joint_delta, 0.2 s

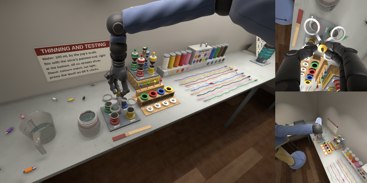R joints 100 46 -112 102 -74 2 145, 760 -319 191, 1 -1 -100, 100 1 1, 24, tips 0 -23 176, 15 23 177, -15 23 178. Torso joints 832. Base. Camera 280 45 695, 53 -57 -63, -69 -72 7

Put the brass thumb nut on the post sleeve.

R519497473503519510273509t500495500i500504500m500505500 T499 B500500500
